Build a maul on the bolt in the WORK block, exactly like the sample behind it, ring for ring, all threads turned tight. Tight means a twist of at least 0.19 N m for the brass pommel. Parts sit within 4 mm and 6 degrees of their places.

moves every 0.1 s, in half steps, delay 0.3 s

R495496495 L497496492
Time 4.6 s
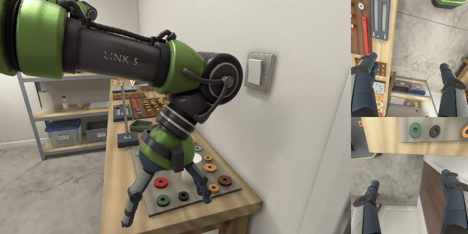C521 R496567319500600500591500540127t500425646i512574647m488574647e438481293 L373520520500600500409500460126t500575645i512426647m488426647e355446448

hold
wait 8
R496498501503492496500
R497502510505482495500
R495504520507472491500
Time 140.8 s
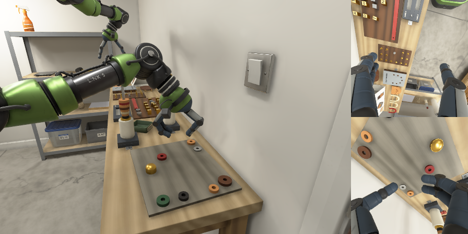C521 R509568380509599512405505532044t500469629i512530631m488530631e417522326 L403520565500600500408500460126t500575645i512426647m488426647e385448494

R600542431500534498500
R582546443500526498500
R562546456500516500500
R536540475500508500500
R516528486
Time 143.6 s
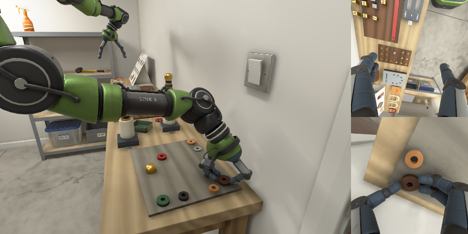C521 R534591364513599509417506556029t500477631i512523632m488522632e438512331 L403520565500600500408500460126t500575645i512426647m488426647e385448494

R498486498
R494470501
R480446511500494500500t500503499i500497499m500498499
R460428527500486500500i500496499m500497499
R436422542500476500500t500504498
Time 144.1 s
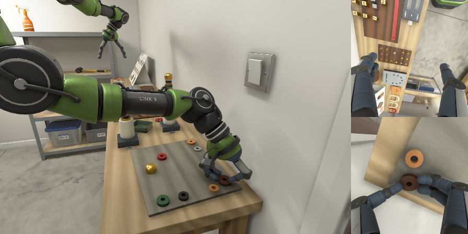C521 R534590364513599509417506556026t500479628i512522630m488521630e437513330 L403520565500600500408500460126t500575645i512426647m488426647e385448494

R420422554500470500500t500505498
R411424563500468500500i500495499m500496499
R408424566500466500500t500506497
R408426566500466500500t500507497i500494498m500495498
R409426564500466500500
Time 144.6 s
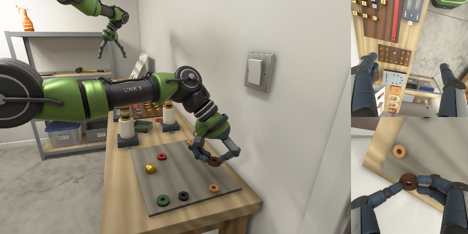C521 R523575372512599510410506544026t500479629i512522630m488521630e425519328 L403520565500600500408500460126t500575645i512426647m488426647e385448494

R411426565502466502500t500508496i500493497m500494498
R409426564502466502500
R408426566500466502500t500509495i500492496m500493497
R408426566500466500500
R408426566500466500500
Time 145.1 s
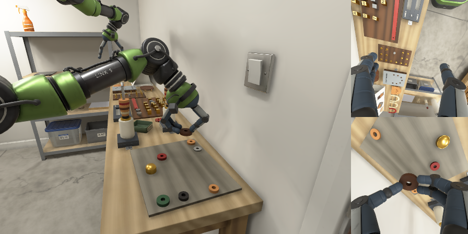C521 R501557389509599513402507517026t500479629i512522631m488520630e416522328 L403520565500600500408500460126t500575645i512426647m488426647e385448494

R409426564502466502500
R409426564502466502500
R408426566502466502500
R408432568500466500500
R404438568500468500500
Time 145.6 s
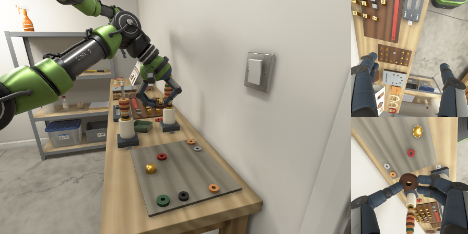C521 R483543402506599514400507494026t500479629i512522630m488520630e411522332 L403520565500600500408500460126t500575645i512426647m488426647e385448494

R402452569500474500500
R404466570500482502500
R413484563
R429496551
R454506530502498500500
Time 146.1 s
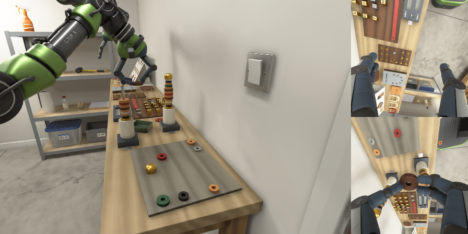C521 R463530418503599515404507472026t500479629i512522630m488520630e409520340 L403520565500600500408500460126t500575645i512426647m488426647e385448494

R476510511
hold
hold
R500500498
hold
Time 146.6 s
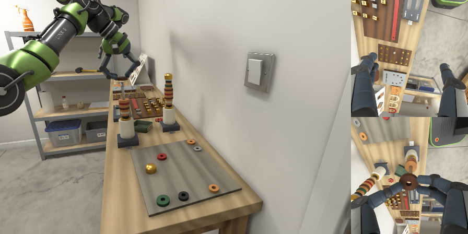C521 R451530427502599515405506469026t500479629i512522630m488520630e406520342 L403520565500600500408500460126t500575645i512426647m488426647e385448494

hold
hold
R499500496
R498502498
R498506498
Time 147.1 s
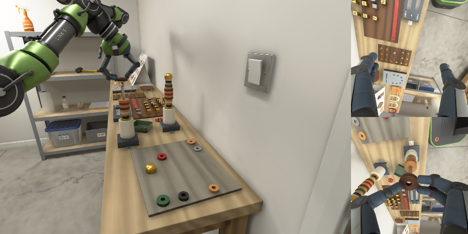C521 R451530427501599515405506469026t500479629i512522630m488520630e406520342 L403520565500600500408500460126t500575645i512426647m488426647e385448494

R498508498
R498508498
R498508498
R498506498
hold
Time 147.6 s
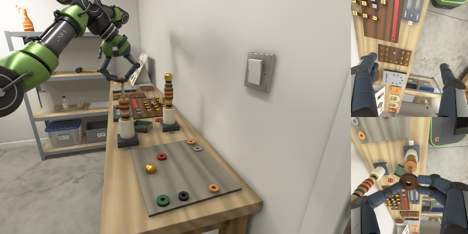C521 R451532427502599515405506469026t500479629i512522630m488520630e406520342 L403520565500600500408500460126t500575645i512426647m488426647e385448494

R499500496
hold
hold
hold
R498506498
R498518498
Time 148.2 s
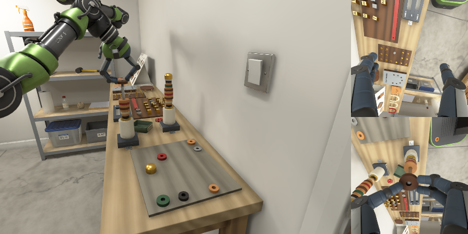C521 R451533427501599515405506469026t500479629i512522630m488520630e405520341 L403520565500600500408500460126t500575645i512426647m488426647e385448494

R498536498
R499550496
R499558496
R499556496
R498544498
R498530498
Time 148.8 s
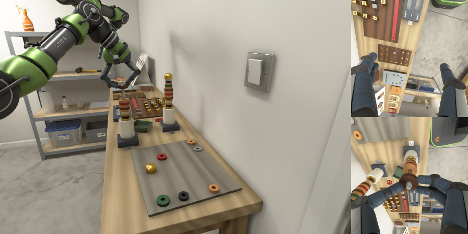C521 R451539427501599515405506469026t500479629i512522630m488520630e404521338 L403520565500600500408500460126t500575645i512426647m488426647e385448494

R498518498
hold
hold
hold
Rt500508497i500493498m500494498
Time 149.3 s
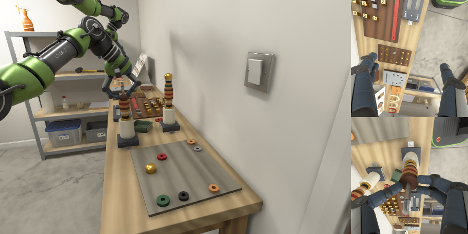C521 R451548427501599515405506469026t500479629i512522630m488520630e403522336 L403520565500600500408500460126t500575645i512426647m488426647e385448494

Rt500503499i500498499m500498499
Rt500499500i500501500m500501500
Rt500498500i500502500m500502500
Rt500496500i500504500m500504500
Rt500495500i500505500m500505500
hold
Ri500502500m500503500
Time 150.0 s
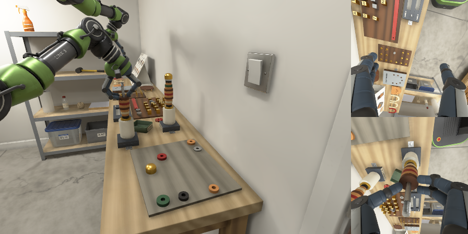C521 R451548427502599515405506469028t500478629i512523631m488521630e403522336 L403520565500600500408500460126t500575645i512426647m488426647e385448494

Rt500498500m500502500
Rt500499501
R499496496t500499501
R501488492
R504480482
R514480457
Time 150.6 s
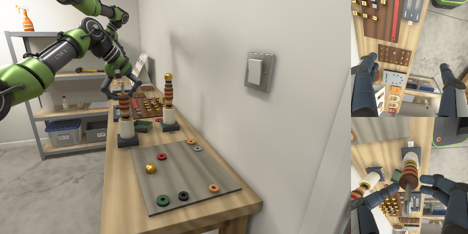C521 R451548427501599515405506469038t500472629i512527631m488527631e403522336 L403520565500600500408500460126t500575645i512426647m488426647e385448494

R527490433500502500500
R554510433500504500500
R578530448500506500500
R596546475500508500500
R604556494500510500500
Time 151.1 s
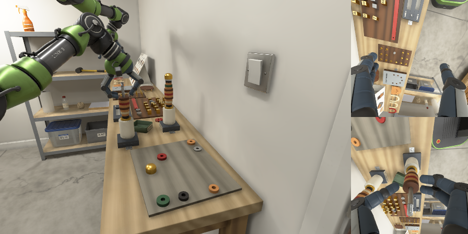C521 R456545418502599516405506470038t500472630i512527631m488527631e403524331 L403520565500600500408500460126t500575645i512426647m488426647e385448494

R606560506500512498500
R606562510500512498500
R606562508500512498500
R606562508500510498500
R606560508502510498500
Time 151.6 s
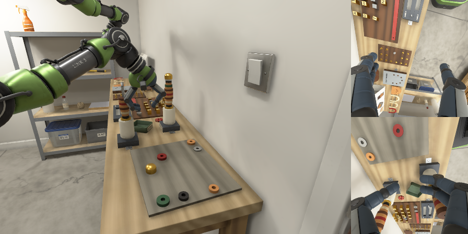C521 R478557417503599515403506477038t500472630i512527631m488527631e411522334 L403520565500600500408500460126t500575645i512426647m488426647e385448494

R606560510502510498500
R604562510502512498500
R600562509500510498500
R582558507500508498500
R562550504
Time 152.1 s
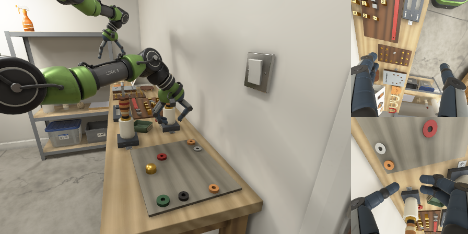C521 R504573419504599515401506485038t500472630i512527631m488527631e424515343 L403520565500600500408500460126t500575645i512426647m488426647e385448494

R534538503
R514526500
hold
hold
hold
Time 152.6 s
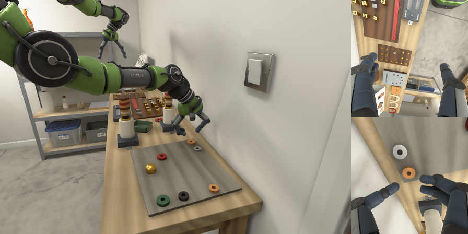C521 R514582421505599515401506488038t500472630i512527631m488527631e435505350 L403520565500600500408500460126t500575645i512426647m488426647e385448494

hold
R499502496500502498500
R499506496500506498500
R499514496500510500500
R499518496500514500500
R499526496500512500500
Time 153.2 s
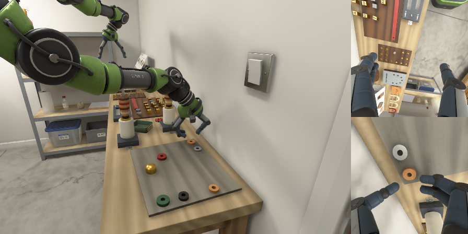C521 R514583420505599515401507488038t500472630i512527631m488527631e435505350 L403520565500600500408500460126t500575645i512426647m488426647e385448494

R499530496500508500500
R499528496
R499518496
R497510494
hold
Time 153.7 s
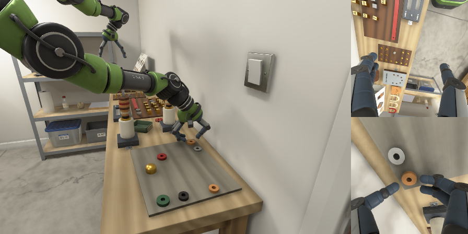C521 R515589420506599514400507496038t500472630i512527631m488527631e438501354 L403520565500600500408500460126t500575645i512426647m488426647e385448494

hold
hold
hold
hold
hold
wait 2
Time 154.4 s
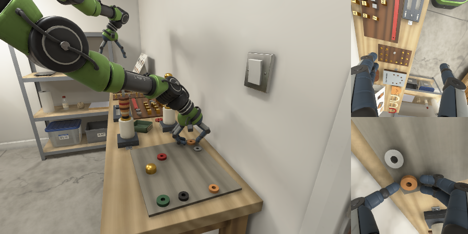C521 R515591420506599514400507496038t500472630i512527631m488527631e438500355 L403520565500600500408500460126t500575645i512426647m488426647e385448494

Rt500509500i500492500m500492500
R499496496t500512500i500488500m500488500
Rt500512500i500488500m500488500
Rt500501499i500499499m500499499
Rt500504496i500498497m500498497
Rt500501497m500500498
R497492495t500506498i500495499m500496499
R497480495m500495499
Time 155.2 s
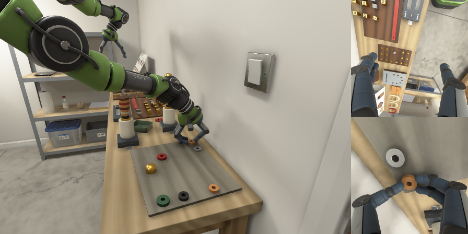C521 R515591420507599514400507496021t500481629i512519630m488519630e438500355 L403520565500600500408500460126t500575645i512426647m488426647e385448494

R490460497i500494499
R478434499500498500500t500507497m500494498
R460416501500494500500i500494497
R439404502500490500500t500508496
R425402502500486500500t500509495i500493497m500494497
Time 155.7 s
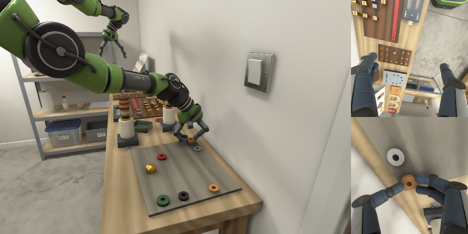C521 R513584420506599514400507496020t500482629i512518631m488518630e435505352 L403520565500600500408500460126t500575645i512426647m488426647e385448494

R419402503500486500500m500493497
R417402505500486500500t500510495
R416402507500486500500t500510494i500492496m500492497
R416402507500486502500t500511494
R419402505500486502500
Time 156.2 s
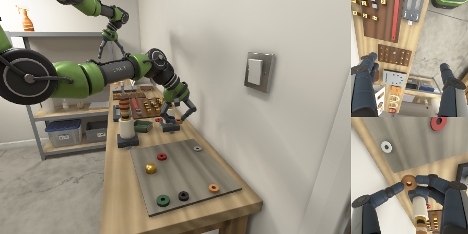C521 R497563422506599515401508487020t500482629i512518631m488518630e422515344 L403520565500600500408500460126t500575645i512426647m488426647e385448494

R419402505500486502500
R418402507500486500500
R414406507500486500500
R408412508500486502500
R402426507500488502500
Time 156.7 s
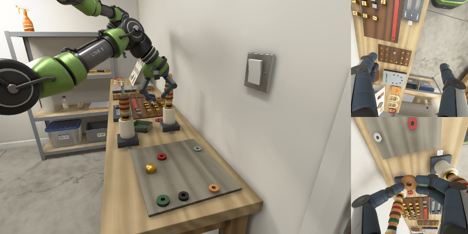C521 R481544423504599515403508477020t500482629i512519631m488518631e415518342 L403520565500600500408500460126t500575645i512426647m488426647e385448494

R396446508500492502500
R398466506
R410484506500498500500
R433498503500498500500
R464506501
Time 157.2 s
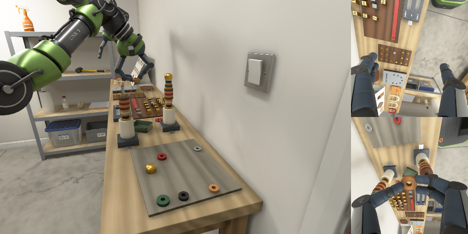C521 R460529426503599516405507470020t500482629i512519631m488518631e409519343 L403520565500600500408500460126t500575645i512426647m488426647e385448494

R486510498
hold
hold
hold
R498498498
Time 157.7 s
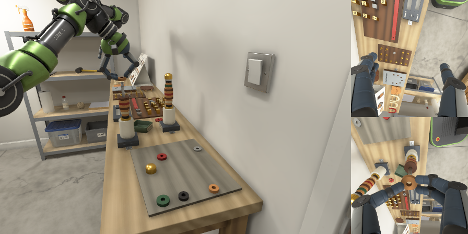C521 R451530426503599516405507469020t500482629i512519631m488518631e406520342 L403520565500600500408500460126t500575645i512426647m488426647e385448494

hold
hold
hold
hold
R500500498
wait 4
R498502498
R499504496
R499508496
R499508496
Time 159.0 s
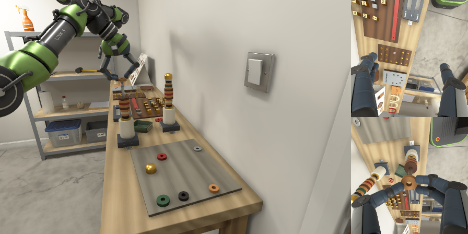C521 R451531427503599516405507469020t500482629i512519631m488518631e406520342 L403520565500600500408500460126t500575645i512426647m488426647e385448494

R498508498
R498506498
R498504498
hold
hold
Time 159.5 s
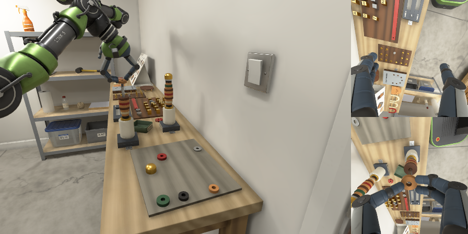C521 R451532427503599516405507469020t500482629i512519631m488518631e405520341 L403520565500600500408500460126t500575645i512426647m488426647e385448494

hold
R499510496
R499524496
R499546496
R501560496
R499558496
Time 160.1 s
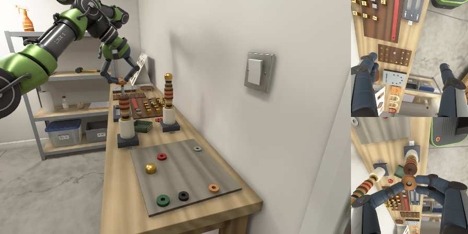C521 R451534427503599516405507469020t500482629i512519631m488518631e405521340 L403520565500600500408500460126t500575645i512426647m488426647e385448494

R498542498
R498524498
hold
hold
hold
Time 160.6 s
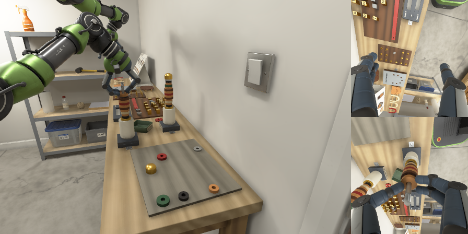C521 R451545427503599516405507469020t500482629i512519631m488518631e403522337 L403520565500600500408500460126t500575645i512426647m488426647e385448494

Rt500508496i500493497m500494497
Rt500503499i500498499m500498499
Rt500499500i500501500m500501500
Rt500498500i500502500m500502500
Rt500496500i500504500m500504500
Rt500495500i500505500m500505500
Rt500491500i500507500m500507500
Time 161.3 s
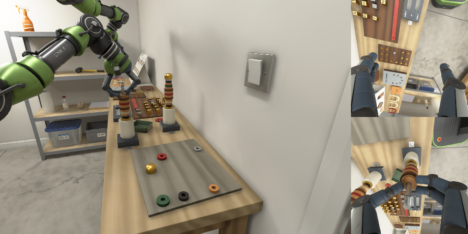C521 R451545427503599516405507469021t500481629i512519631m488519631e403522337 L403520565500600500408500460126t500575645i512426647m488426647e385448494

hold
Rt500495500
hold
hold
hold
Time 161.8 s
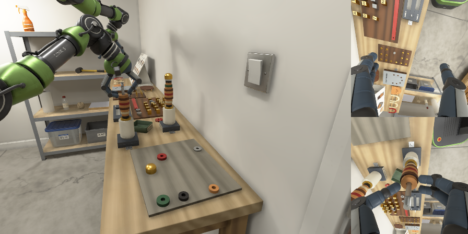C521 R451545427503599516405507469038t500472629i512527631m488526631e403522337 L403520565500600500408500460126t500575645i512426647m488426647e385448494

R499496496
R501488490
R505480478
R515480450
R527488419
R540508396500504500500
R548526385500506500500
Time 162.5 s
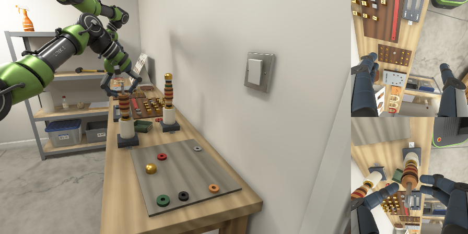C521 R452543424503599516405507469039t500472629i512527631m488527631e403523335 L403520565500600500408500460126t500575645i512426647m488426647e385448494

R552542384500508500500
R554550386500510500500
R553554388500512500500
R553556390500512500500
R553556390500512500500
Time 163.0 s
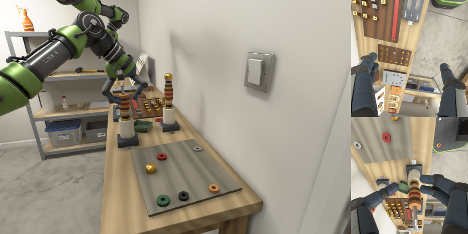C521 R462548403503599516404507472039t500472629i512527631m488527631e400527319 L403519565500600500408500460126t500575645i512426647m488426647e385448494

R555558388498512498500
R555558388498510498500
R555556388500510498500
R555556390500510500500
R553558388500512500500
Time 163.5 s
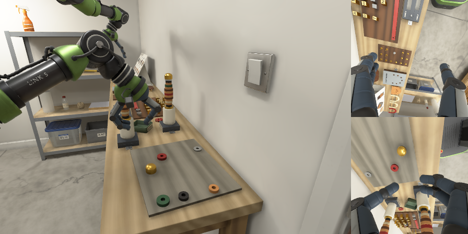C521 R475561377504599515402507482039t500472629i512527631m488527631e393528308 L403520565500600500408500460126t500575645i512426647m488426647e385448494

R553556390498512498500
R551558394498512498500
R544556411
R533554432
R520542460
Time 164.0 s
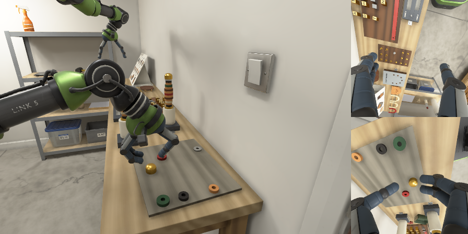C521 R486573356505599515401507489039t500472629i512527631m488527631e389528305 L403520565500600500408500460126t500575645i512426647m488426647e385448494

R509530481
R501514494500502500500
R499506496
hold
hold
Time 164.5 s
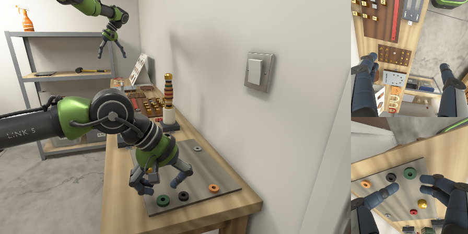C521 R492582345506599515401507491039t500472629i512527631m488527631e389528306 L403520565500600500408500460126t500575645i512426647m488426647e385448494

hold
R498508500
R498516500
R498530502
R498538500
R498536500
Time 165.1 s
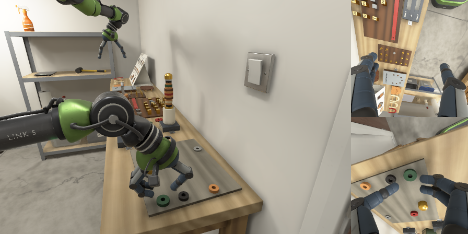C521 R492584345506599515401507492039t500472629i512527631m488527631e389528306 L403520565500600500408500460126t500575645i512426647m488426647e385448494

R498526498
R498514498
hold
hold
hold
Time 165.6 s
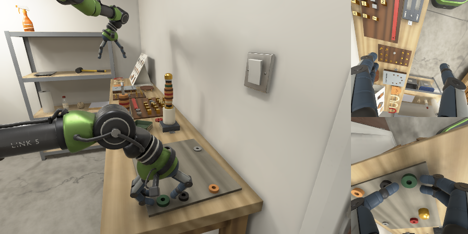C521 R492591345506599515401507492039t500472629i512527631m488527631e390528306 L403520565500600500408500460126t500575645i512426647m488426647e385448494

Rt500504501i500496500m500496500
Rt500512501i500488500m500488500
Rt500512500i500488500m500488500
Rt500507500i500495500m500495500
Rt500502497i500498498m500499498
Rt500501498i500499498m500499498
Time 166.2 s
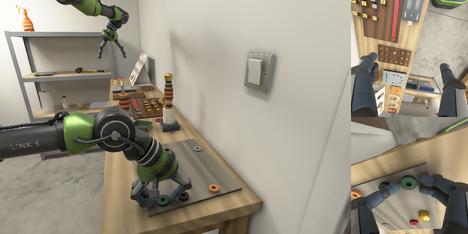C521 R491591345506599515401507492023t500479630i512520631m488519631e389528306 L403520565500600500408500460126t500575645i512426647m488426647e385448494

R498500498t500505498i500495498m500495498
R500486498
R498470502t500506498
R489446519500498500500t500507497i500494498m500495498
R479426539500496500500t500508496m500494498
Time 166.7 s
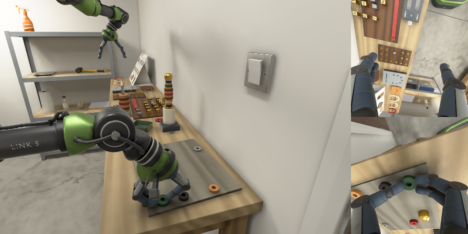C521 R491590345506599515401507492020t500481629i512518631m488518631e389528306 L403520565500600500408500460126t500575645i512426647m488426647e385448494

R467416562500492500500
R459414581500490500500t500509495i500493497m500493497
R453416591500490500500
R451416594502490500500
R451418594502490500500t500511494i500492496m500492496
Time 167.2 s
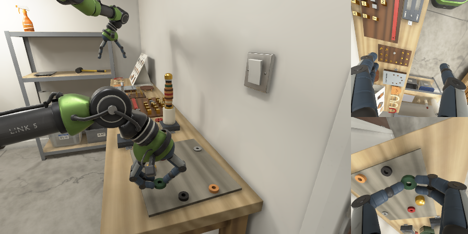C521 R487576355505599514401507488020t500481630i512518631m488518631e389528305 L403520565500600500408500460126t500575645i512426647m488426647e385448494

R451418594502490500500
R451416594502492500500
R451416594502492502500
R451418596500490502500
R451418594500490502500
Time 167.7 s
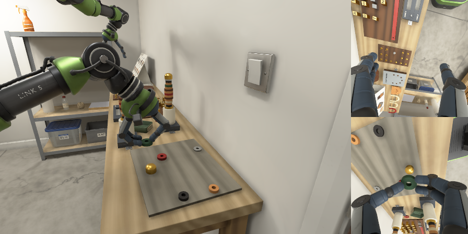C521 R476558376505599515402508481020t500481629i512518631m488518631e394528309 L403520565500600500408500460126t500575645i512426647m488426647e385448494

R451418594500490500500
R451418594502490500500
R448420598502490500500
R448428600502490502500
R446444604500492502500
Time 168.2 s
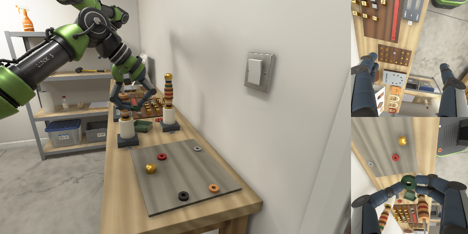C521 R467542395504599515403508475020t500481629i512518631m488518631e402526321 L403520565500600500408500460126t500575645i512426647m488426647e385448494

R446462604
R451480594
R459492577502498500500
R473504547
R487508520
